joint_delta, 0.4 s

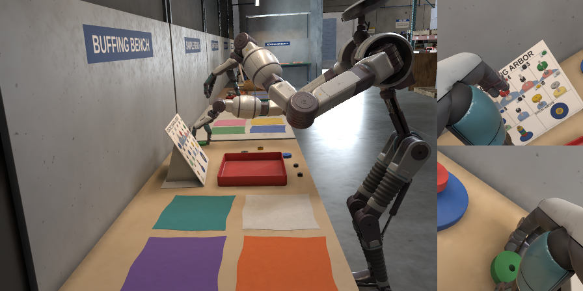R joints 70 24 -27 57 30 -61 8, 965 -332 25, -1 -1 -100, 100 0 -1, 47, tips 21 23 153, 30 90 155, 6 91 154. L joints 85 32 -39 106 42 -104 42, 776 151 376, 0 0 -100, -100 0 0, 119, tips 22 14 152, 30 -130 154, 6 -130 154. Torso joints 489. Base. Camera 614 2005 586, 10 -96 -24, -99 -9 -5

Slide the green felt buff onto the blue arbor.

R503503501509501488502485t501514498i499491499m500496499 B500500500
